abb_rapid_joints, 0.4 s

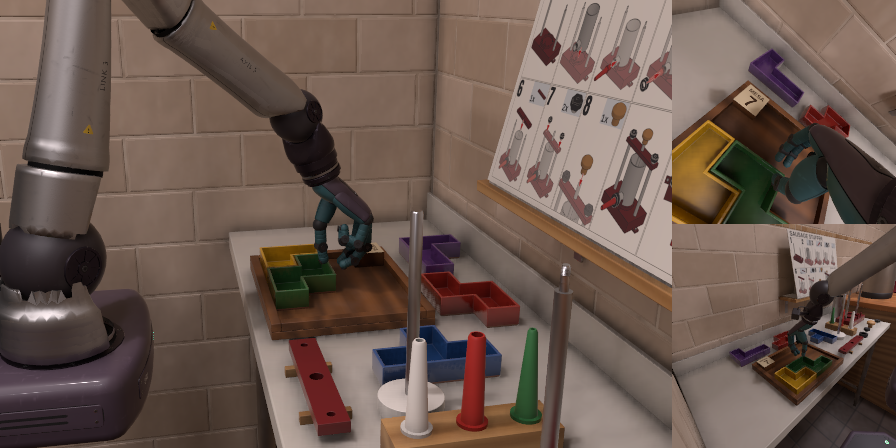R joints -45 16 -13 112 -13 33 39, 430 233 66, -24 0 -97, 97 7 -24, 16, tips 15 31 124, 23 62 126, 6 62 125, -10 40 66, -22 39 60. Torso joints 604. Base. Camera 238 -846 457, 17 94 -29, 98 -18 0
MoveAbsJ [-45.0,15.9,-12.6,111.6,-13.2,32.7,39.4], vmax, fine, tool0;
g_MoveTo 16.3;
Set_thumb [15.3,31.1,124.1];
Set_index [23.5,62.4,125.5];
Set_middle [6.0,62.3,125.1];
Set_ring [-9.8,40.3,66.0];
Set_little [-21.5,39.3,59.6];
Set_torso [604.0];
Set_base [0.0,0.0,0.0];

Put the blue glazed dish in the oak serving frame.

MoveAbsJ [-32.5,13.7,-6.0,112.1,-3.2,31.3,11.8], vmax, fine, tool0;
Set_thumb [15.3,31.3,124.9];
Set_index [22.8,61.9,125.8];
Set_middle [5.9,62.2,125.1];
Set_ring [-9.7,39.9,65.3];
Set_little [-21.4,39.2,59.7];
Set_base [-0.1,0.1,0.0];
